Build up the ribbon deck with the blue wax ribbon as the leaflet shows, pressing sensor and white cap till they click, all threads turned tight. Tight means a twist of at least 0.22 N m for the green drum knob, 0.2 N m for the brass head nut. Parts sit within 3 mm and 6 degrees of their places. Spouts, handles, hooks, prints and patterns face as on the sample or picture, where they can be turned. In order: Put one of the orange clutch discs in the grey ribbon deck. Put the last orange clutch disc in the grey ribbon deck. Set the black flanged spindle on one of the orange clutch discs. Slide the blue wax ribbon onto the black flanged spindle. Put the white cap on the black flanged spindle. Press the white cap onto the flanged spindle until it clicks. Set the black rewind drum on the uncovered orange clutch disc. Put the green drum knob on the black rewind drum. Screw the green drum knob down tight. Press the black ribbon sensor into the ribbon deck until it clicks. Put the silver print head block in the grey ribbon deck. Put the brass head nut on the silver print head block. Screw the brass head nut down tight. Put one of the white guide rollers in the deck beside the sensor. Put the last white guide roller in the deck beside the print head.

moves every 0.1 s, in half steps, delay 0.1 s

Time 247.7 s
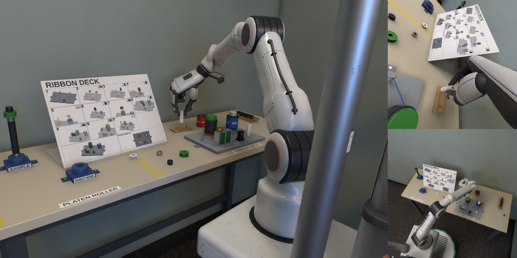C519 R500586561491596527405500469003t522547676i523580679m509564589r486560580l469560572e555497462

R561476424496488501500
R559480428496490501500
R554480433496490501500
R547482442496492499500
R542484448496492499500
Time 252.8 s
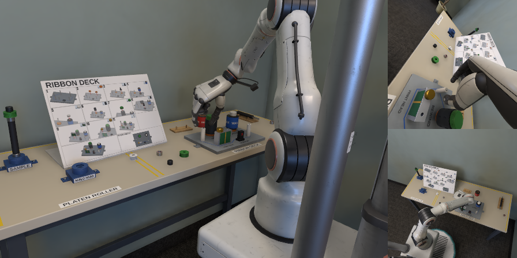C519 R520583534487596525409498458031t521530676i521602678m509562601r486558588l469556580e564482440

R512444470m500500503r500500503l500500502
R511454474m500500503r500500503l500500502
R509462479m500500503r500500503l500500502
R506472485r500500503l501500502
R503484492
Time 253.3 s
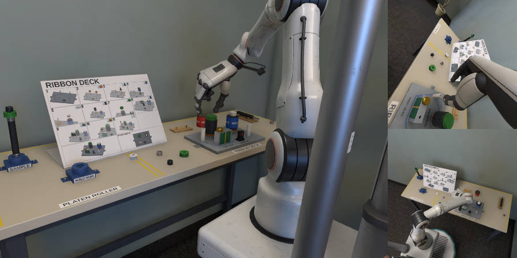C519 R523571528486596524409498458030t521531677i522602678m509562605r486558592l469556583e565479431

Rl501499502
hold
hold
hold
hold
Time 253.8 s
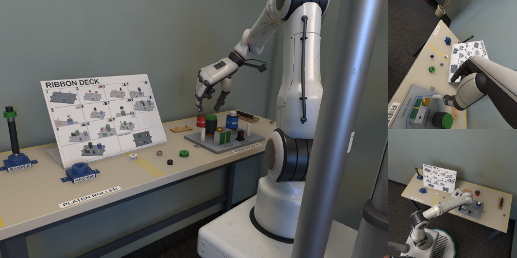C519 R523570527487596524409498458030t521531677i522602678m509562605r486557593l470555585e565479431

hold
hold
hold
hold
hold
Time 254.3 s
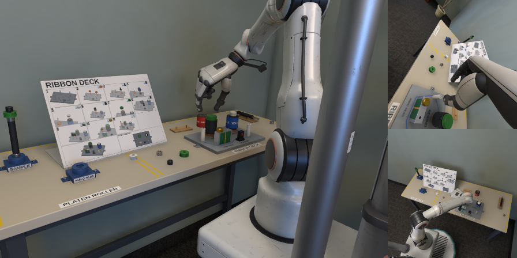C519 R523570527487596524409498458030t521531677i522602678m509562605r486557593l470555585e565479431

hold
hold
hold
hold
hold
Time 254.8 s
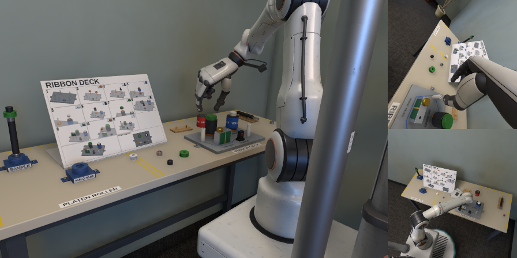C519 R523570527487596524409498458030t521531677i522602678m509562605r486557593l470555585e565479431

done
